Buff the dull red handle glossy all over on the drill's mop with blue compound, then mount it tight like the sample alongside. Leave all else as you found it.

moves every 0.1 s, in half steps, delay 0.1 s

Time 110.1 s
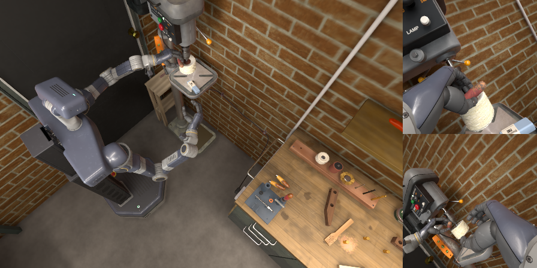C565 R481755413454500589583466544039t515520624i521575625m504575625r487575622l472577610e436826344 L467751482570570516438570465018t515468624i520435625m504435625r488439621l473438609e355782484

hold
hold
hold
hold
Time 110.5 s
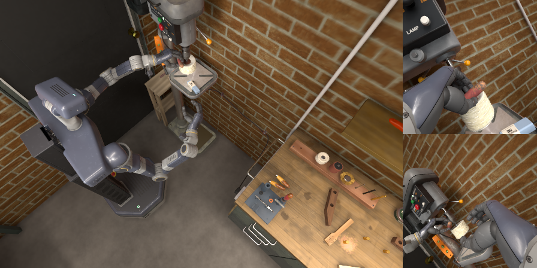C565 R481755413454500589583466544039t515520624i521575625m504575625r487575622l472577610e436826344 L467751482570570516438570465018t515468624i520435625m504435625r488439621l473438609e355782484

Lt500470487i501518494
hold
hold
hold
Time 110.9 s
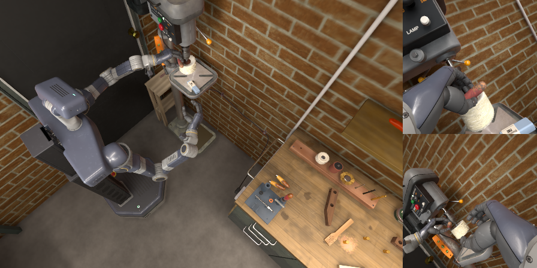C565 R481755413454500589583466544039t515520624i521575625m504575625r487575622l472577610e436826344 L467751482570570516438570465018t515468624i521435625m504435625r488439621l473438609e355782484

hold
hold
hold
hold
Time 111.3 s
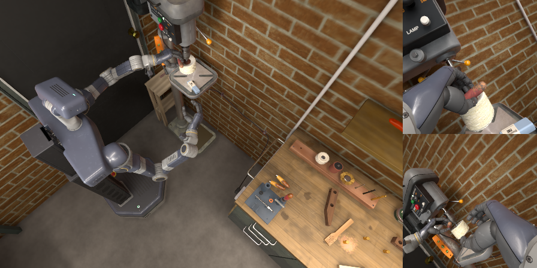C565 R481755413454500589583466544039t515520624i521575625m504575625r487575622l472577610e436826344 L467751482570570516438570465018t515468624i522435625m504435625r488439621l473438609e355782484

hold
hold
hold
hold
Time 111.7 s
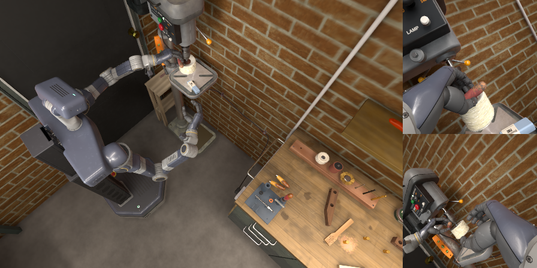C565 R481755413454500589583466544039t515520624i521575625m504575625r487575622l472577610e436826344 L467751482570570516438570465018t515468624i522435625m504435625r488439621l473438609e355782484

L497502498503498502500
L497504498508494503500
L496508495509492504500
L497512493513490506500e506492499
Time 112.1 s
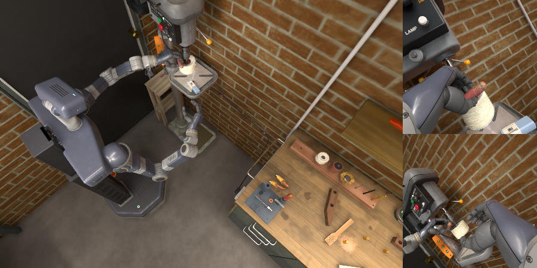C565 R481755413454500589583466544039t515520624i521575625m504575625r487575622l472577610e436826344 L467751482568570519437570466018t515468624i522435625m504435625r488439621l473438609e356782484

L497514493513490506500
L496512495511490505500
L497514498
L499510502503498502500
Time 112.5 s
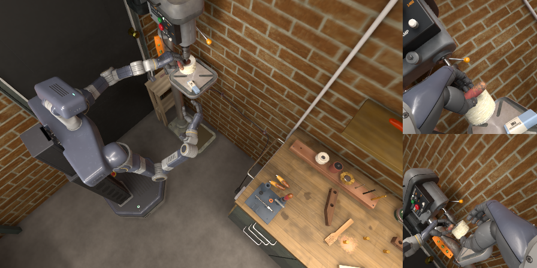C565 R481755413454500589583466543039t515520624i521575625m504575625r487575622l472577610e435826344 L466754481563571530437570467018t515468624i522435625m504435625r488439621l473438609e357781483

L497506505
L495504507502500501500
L495504507503500502500t503469487r501504499
L497504508504500501500
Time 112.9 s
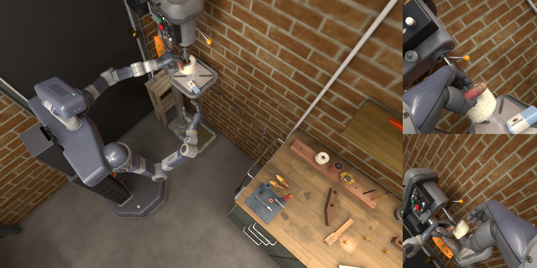C565 R481755413454500589583466544039t515520624i521575625m504575625r487575622l472577610e435826344 L466756483562571532436570468018t514468624i522435625m504435625r488438621l473438609e356781483

L497502508504500501500
L495502507503500502500
L497506505505500503500
L498506506505500503500
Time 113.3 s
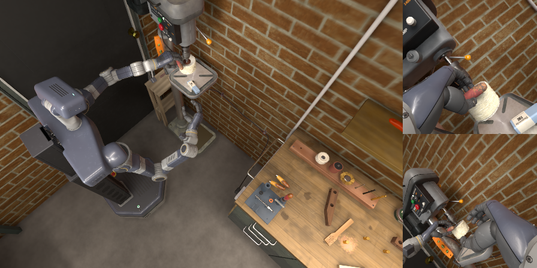C565 R481755413454500589583466544039t515520624i521575625m504575625r487575622l472577610e435826344 L465756485561571535436571471018t514468624i522435625m504434625r488437621l473438609e355781484

L498504506505500503500
L498504506503500502500
L498504506504500501500
L495504507504500501500
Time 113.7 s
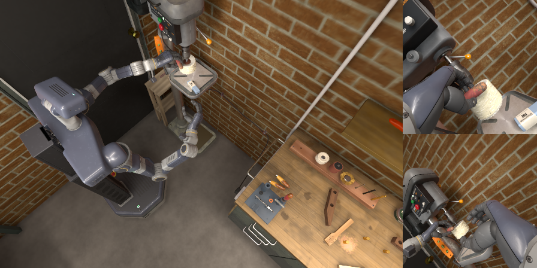C565 R481755413454500589583466544039t515520624i521575625m504575625r487575622l472577610e435826344 L464756486560570538434570473018t514468624i522435625m504435625r488437621l473438609e354780484

L495504507503500502500
L496502509503500502500
L494500508t504469486i498517494
L495500507502500501500
